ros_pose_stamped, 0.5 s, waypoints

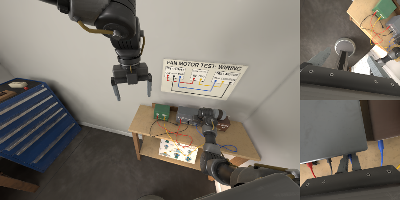R 550 -520 58, 24 -13 -96, -47 -88 1, 11. L 457 -28 525, 0 0 -100, 0 -100 0, 110. Camera 134 -20 772, 74 -17 -65, -22 -98 0
right_pose: {position: {x: 0.5496, y: -0.5196, z: 0.0578}, orientation: {x: 0.961, y: -0.239, z: 0.131, w: 0.036}}
right_gripper: {position: 0.0114}
left_pose: {position: {x: 0.4575, y: -0.0276, z: 0.5246}, orientation: {x: -1.000, y: 0.000, z: 0.001, w: 0.001}}
left_gripper: {position: 0.1100}

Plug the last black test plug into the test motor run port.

right_pose: {position: {x: 0.5473, y: -0.5172, z: 0.0596}, orientation: {x: 0.962, y: -0.239, z: 0.127, w: 0.036}}
right_gripper: {position: 0.0324}
left_pose: {position: {x: 0.4565, y: -0.0266, z: 0.5248}, orientation: {x: -1.000, y: 0.000, z: 0.000, w: 0.000}}
